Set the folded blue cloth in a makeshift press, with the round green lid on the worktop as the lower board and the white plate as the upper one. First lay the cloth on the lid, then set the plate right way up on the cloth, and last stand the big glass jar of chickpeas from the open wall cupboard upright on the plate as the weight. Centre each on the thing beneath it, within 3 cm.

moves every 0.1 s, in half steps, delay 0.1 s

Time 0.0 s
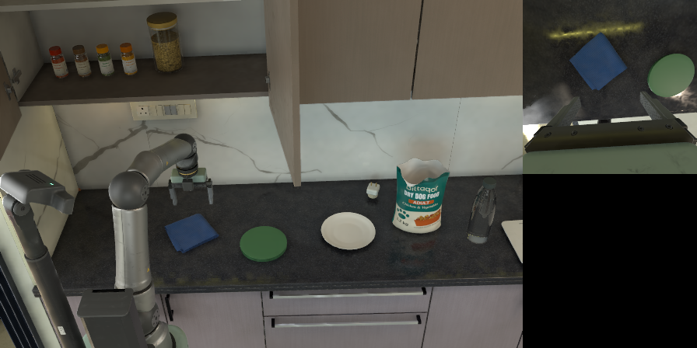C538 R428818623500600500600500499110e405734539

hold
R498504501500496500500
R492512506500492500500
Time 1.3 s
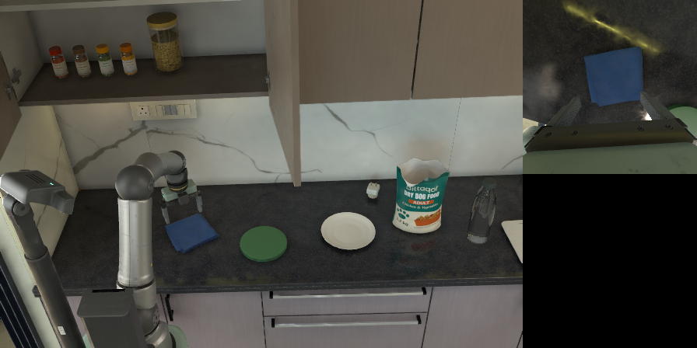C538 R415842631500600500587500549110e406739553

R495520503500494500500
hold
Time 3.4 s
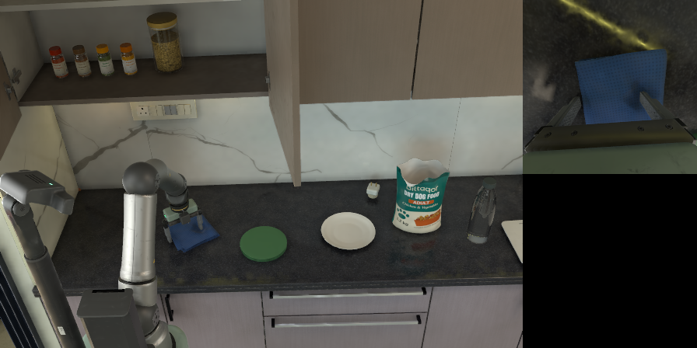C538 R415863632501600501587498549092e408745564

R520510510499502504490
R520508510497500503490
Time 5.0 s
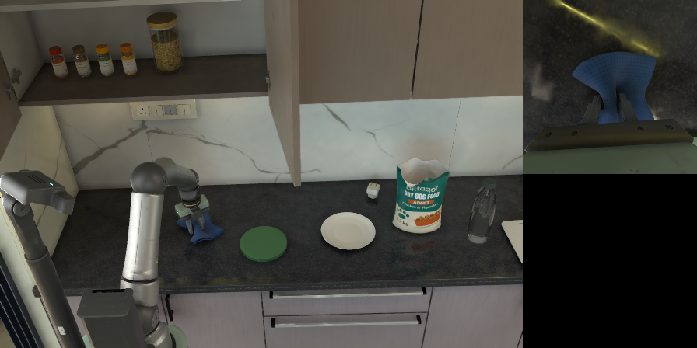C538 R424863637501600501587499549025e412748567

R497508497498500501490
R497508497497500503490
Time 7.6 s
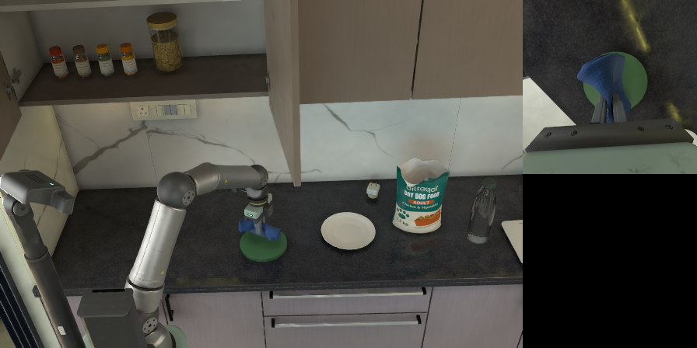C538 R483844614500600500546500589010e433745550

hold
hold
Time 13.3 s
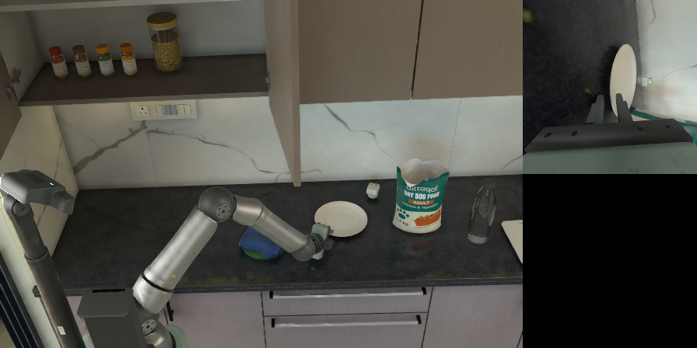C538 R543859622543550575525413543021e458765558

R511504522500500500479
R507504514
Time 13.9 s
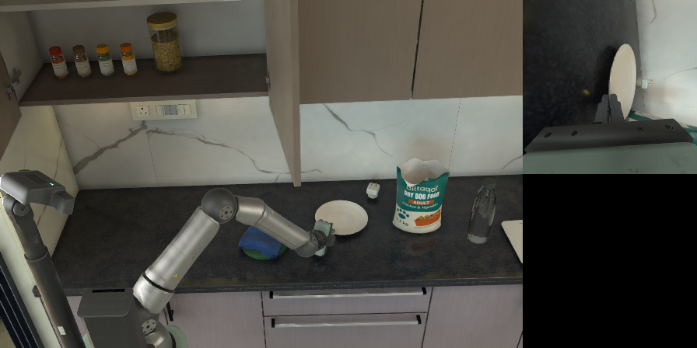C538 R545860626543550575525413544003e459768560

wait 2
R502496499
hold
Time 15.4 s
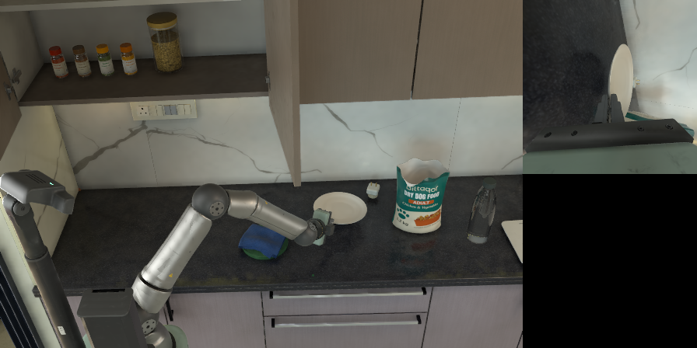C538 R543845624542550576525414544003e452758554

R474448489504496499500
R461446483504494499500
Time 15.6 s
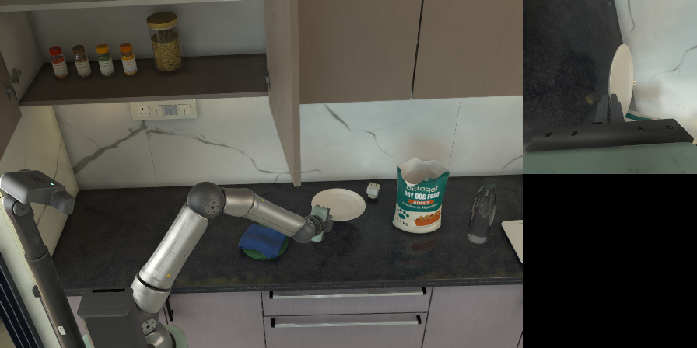C538 R540839624542550576523413544003e449754552

R449448476505492497500
R430458469505488497500
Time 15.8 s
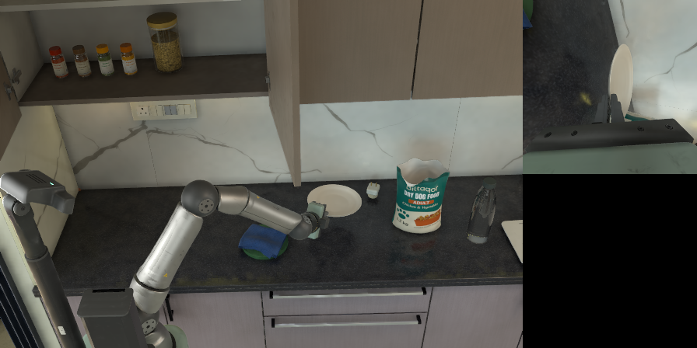C538 R536834621539549578522413544003e444749548

R417470463507486498500
R410480459507484498500
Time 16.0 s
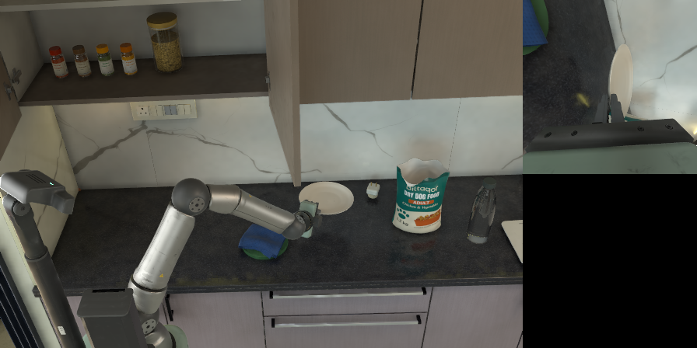C538 R527830617536548580519412543003e439744543

R406488458505484497500
R404494457505484497500
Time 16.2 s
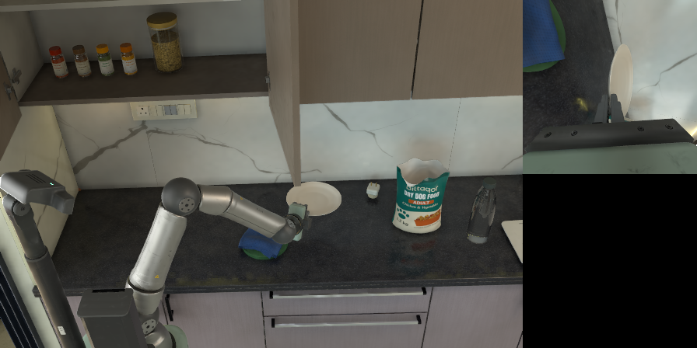C538 R519828614532546583517411543003e436742541

R406498458504482499500
R413502460502484499500
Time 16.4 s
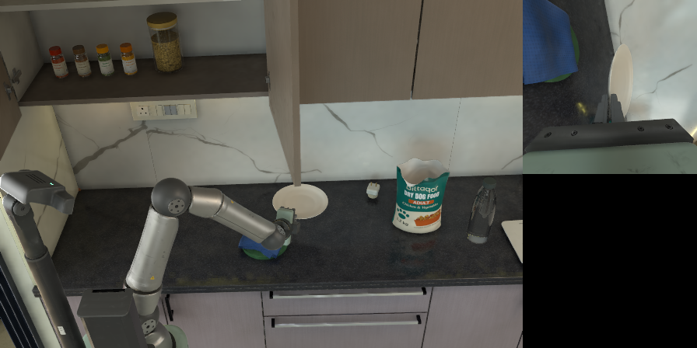C538 R506827608526545586513410543003e429738534

R421502464502486499500
R429506470502486499500
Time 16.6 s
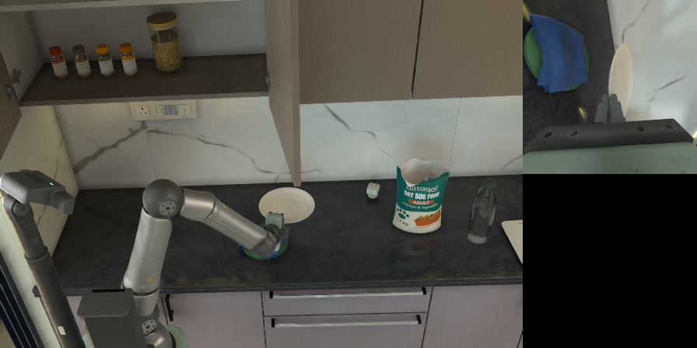C538 R497828604521544587510410543003e424736531

R443512474502488501500
R456518480502492501500
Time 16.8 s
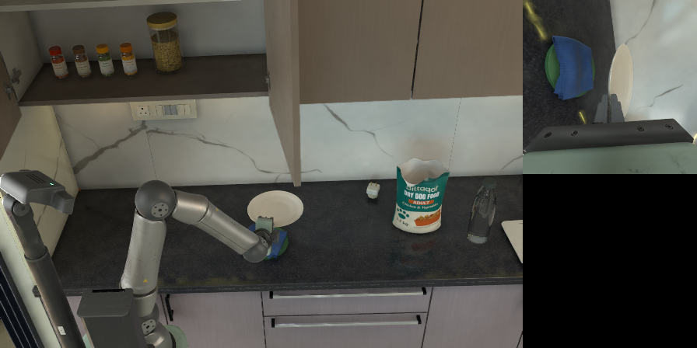C538 R489829600517544588507410544003e422735529

R467520485502494501500
R480520490
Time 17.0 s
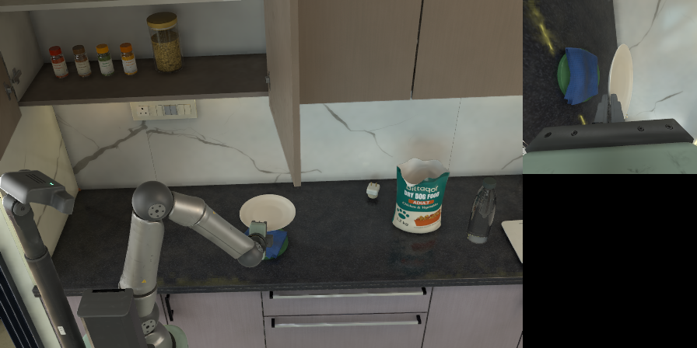C538 R486830599515544588507410544003e422735528

R491516495502498499500
R496510499
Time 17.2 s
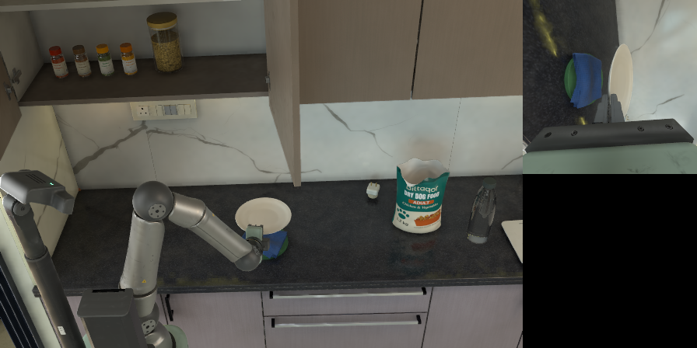C538 R483833598513544589506410544003e423735529

R500502500
R500498500504500501500
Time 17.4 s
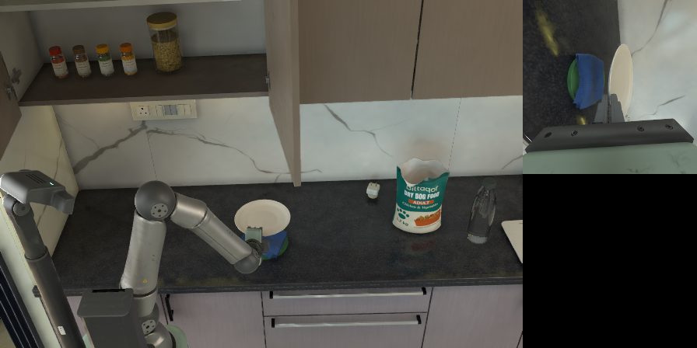C538 R483834597513544589506410544003e424735529

hold
hold
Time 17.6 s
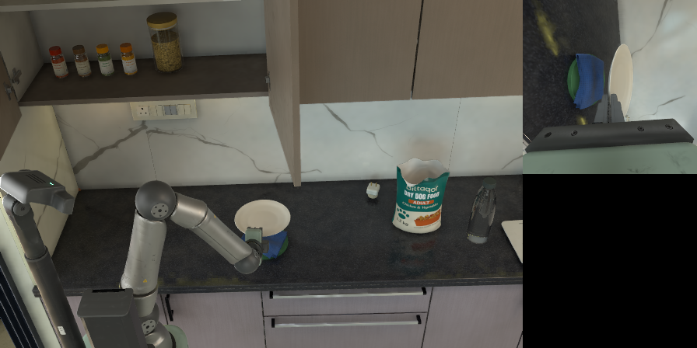C538 R483834597513544589506410543003e424735530

R502510501
R502526501
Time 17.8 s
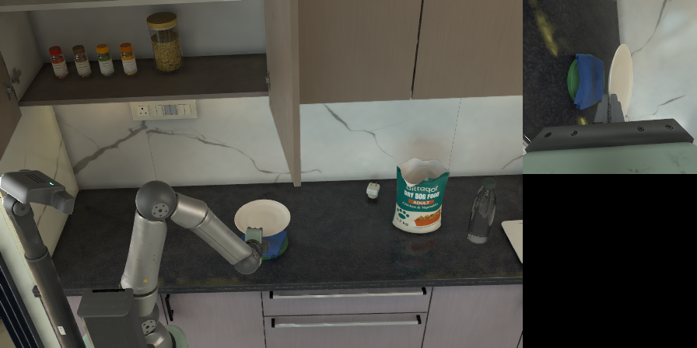C538 R483834597513544589506410543003e425736530

R501546502
R501556502
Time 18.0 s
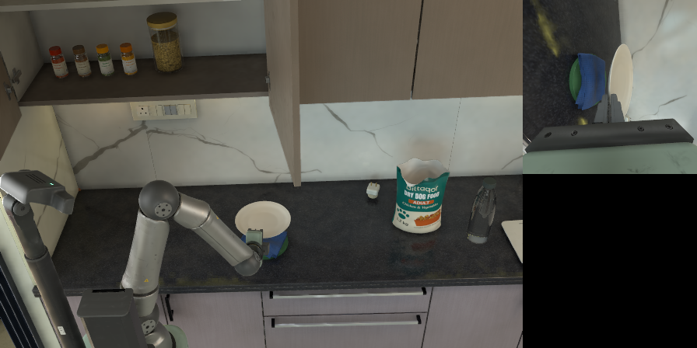C538 R483838598513544589506410543003e429738533

R501556502
R499548502
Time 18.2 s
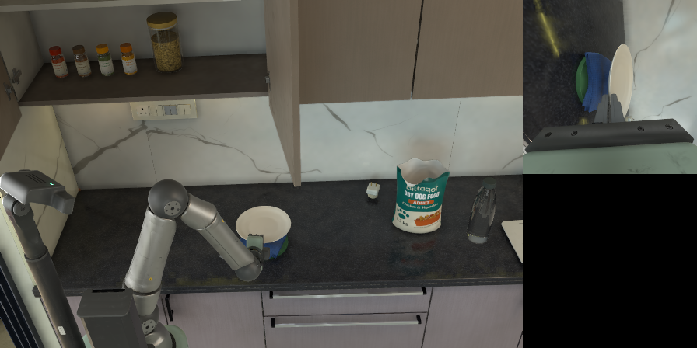C538 R483845598513544589506410543003e435741537

R499538502
R500526500
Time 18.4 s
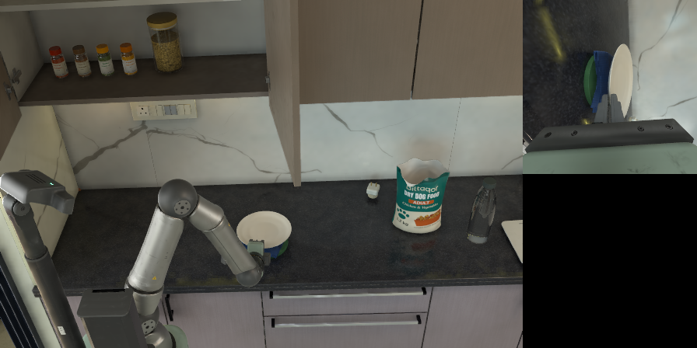C538 R483849598513544589506410543003e437742539

R500518500
R500514500
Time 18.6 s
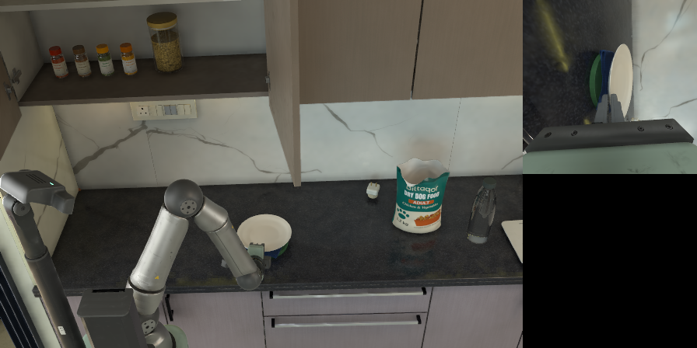C538 R483853598513544589506410543003e440745541

R500508500
hold
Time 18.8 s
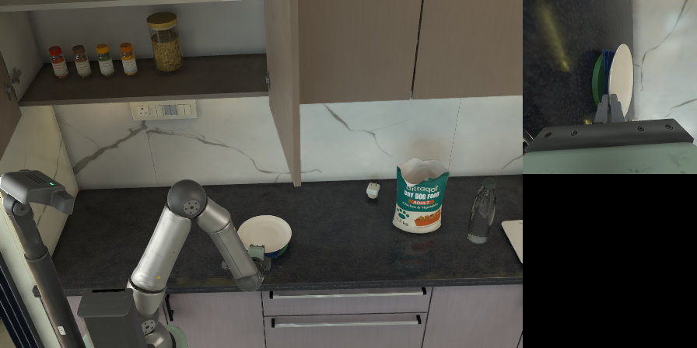C538 R483854598513543590506410542003e442746542

hold
R500502500498500501512
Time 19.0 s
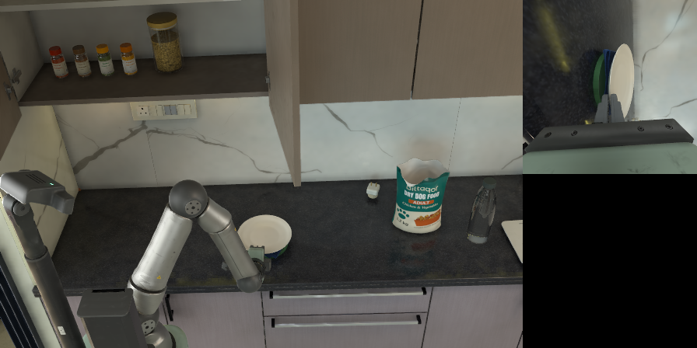C538 R483854598513543590506410542003e442746542

hold
R500500500498500499500
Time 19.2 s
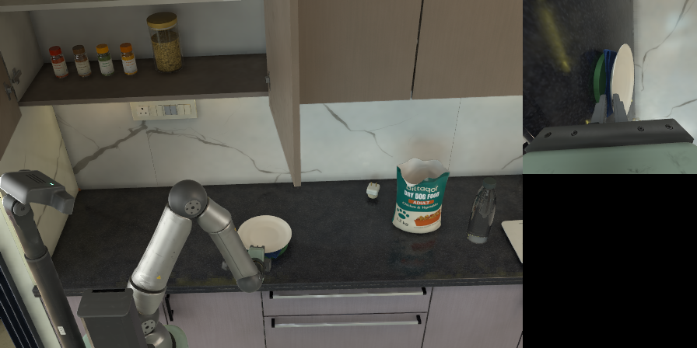C538 R483855598512544589506410543015e442746542

hold
R499496496
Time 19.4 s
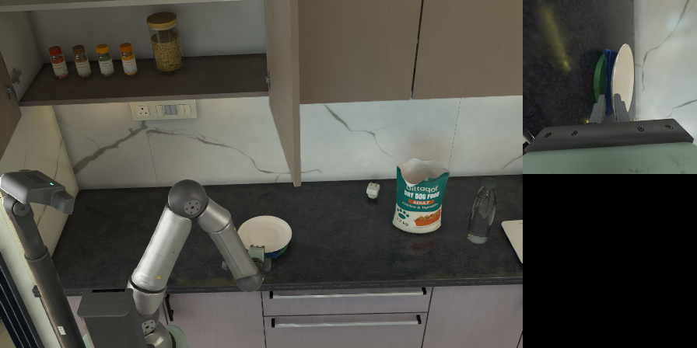C538 R483855598513544589506410544015e441745542

R498492485
R495484472
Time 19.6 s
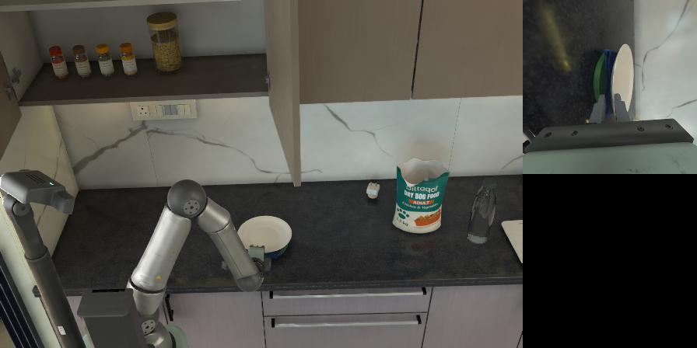C538 R483854597513544589506410544015e441745542

R495480465
R497480466
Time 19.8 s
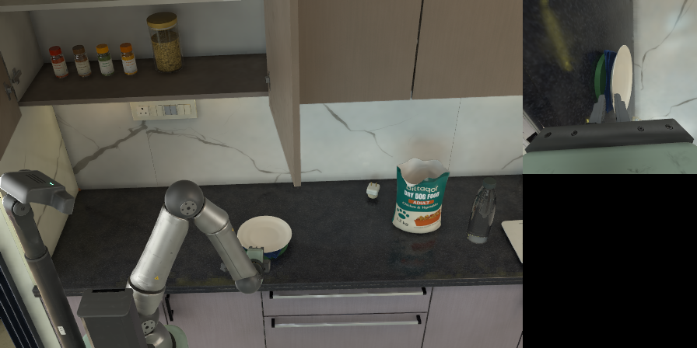C538 R483852594513544589506410544015e440744540

R497484474
R496490484
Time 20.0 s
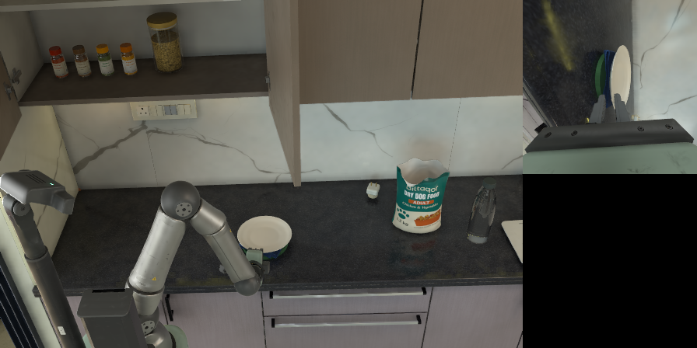C538 R482850590513544589506410544015e437741536

hold
hold
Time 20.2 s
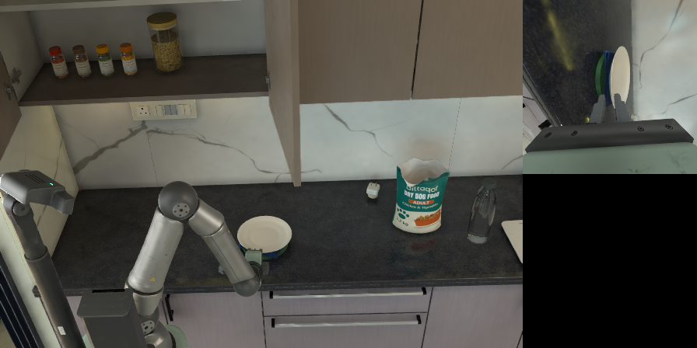C538 R482849589513544589506410544015e437741535

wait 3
R502500501
hold
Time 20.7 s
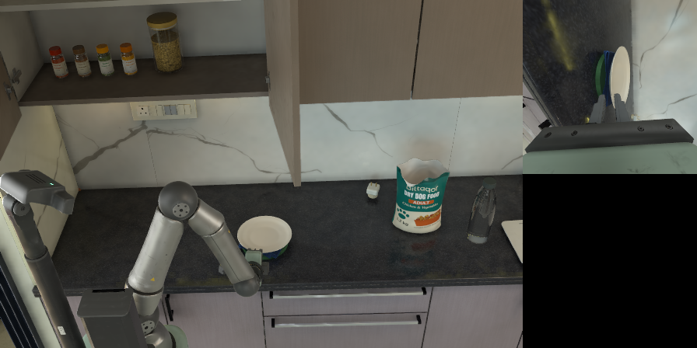C538 R482849589513544589506410544015e437741535

hold
hold
R500496500
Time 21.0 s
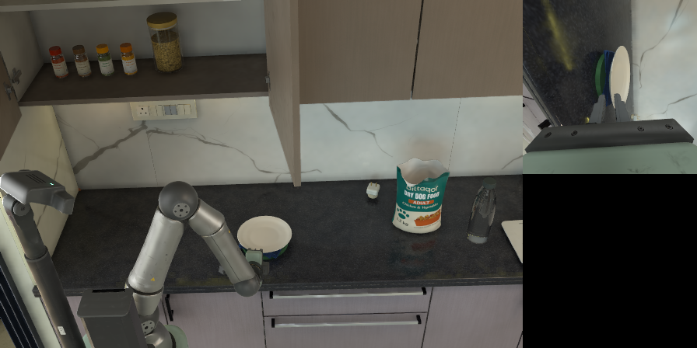C538 R482849589513544589506410544015e437741535

R500482500e502482494
R500466500e505466497
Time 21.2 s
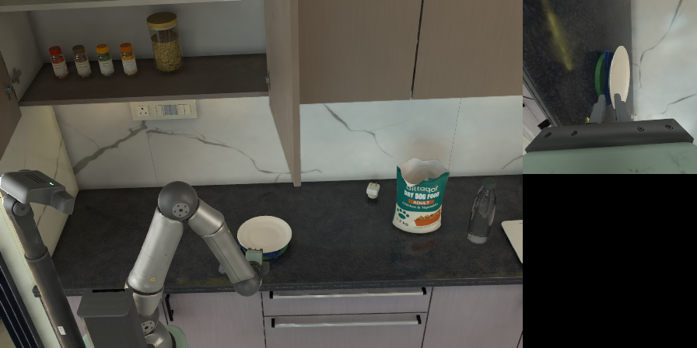C538 R482848589513544589506410544015e436741535

R500462500e506460502
R499470502e504468501
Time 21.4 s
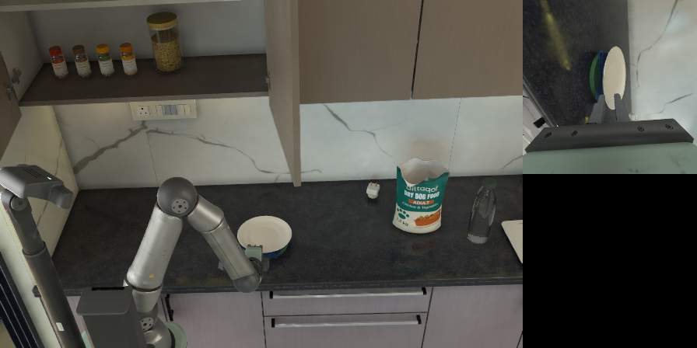C538 R482843589513544589506410544015e437735535

R500482500e502480501
hold
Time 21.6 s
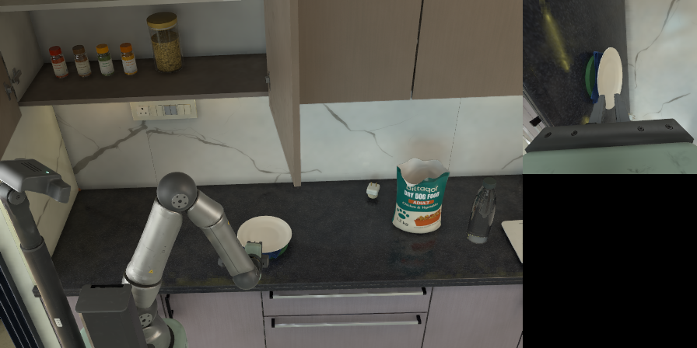C538 R482841589513544589506410544015e437733535

hold
hold
hold
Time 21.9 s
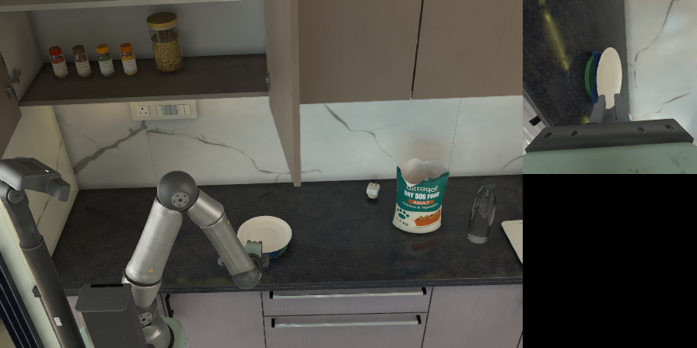C538 R482841589513544589506410544015e437732535

R496482507503500503506
R490464514504498507518
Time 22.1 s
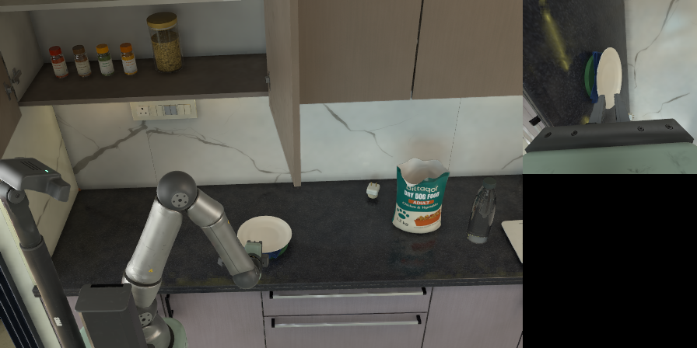C538 R482839590512543589507410543021e436732534

R484444521507498512500
R481426526508498517516
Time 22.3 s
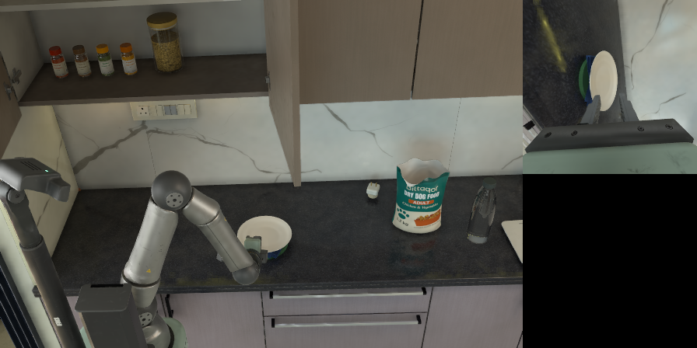C538 R480833592510542590511409541033e432729532

R477410531509496521500
R474402534510496523515
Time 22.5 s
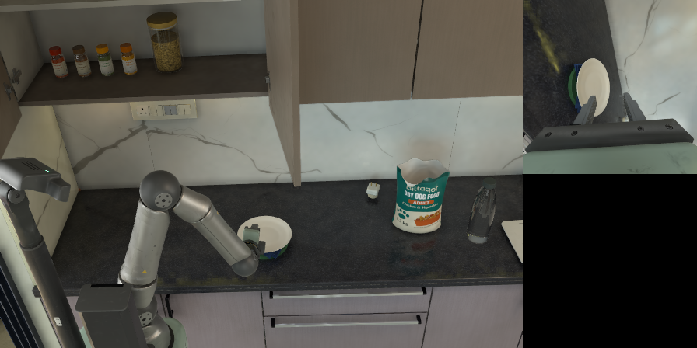C538 R478823595505539592518409538049e424726528

R474400534510496525500
R474398534510496525516
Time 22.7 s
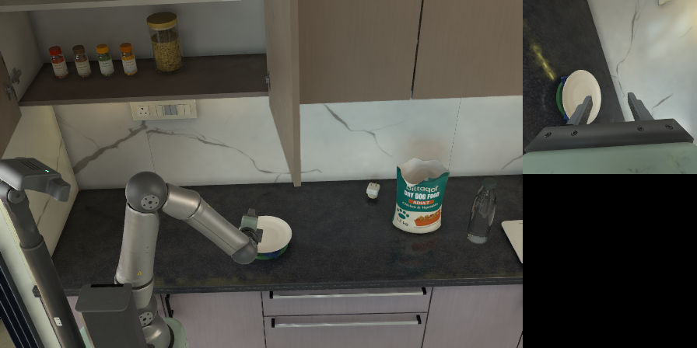C538 R475815598502537593524410536064e420725526

R475398532508496525500
R473398530508496525515
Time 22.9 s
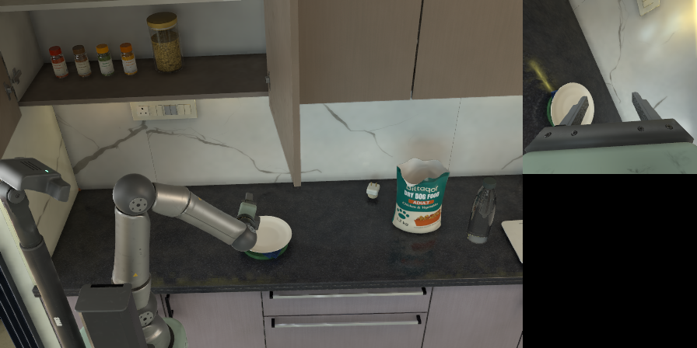C538 R472801603496533594534412533080e411723520

R473398530507496527500
R473398530507496527514
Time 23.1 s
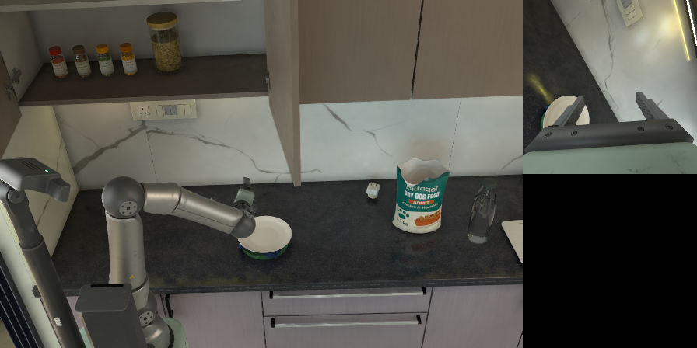C538 R469789606491530595542415531095e406722517

R472398528505498526500
R472398526505498526500
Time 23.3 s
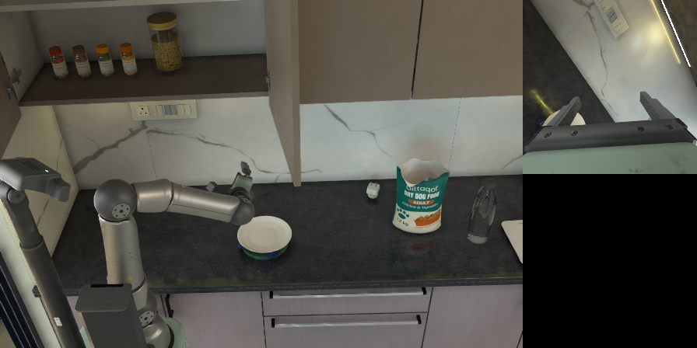C538 R466778609487527595550419530109e402722514

R472398526503498526500
R472400526503498528500
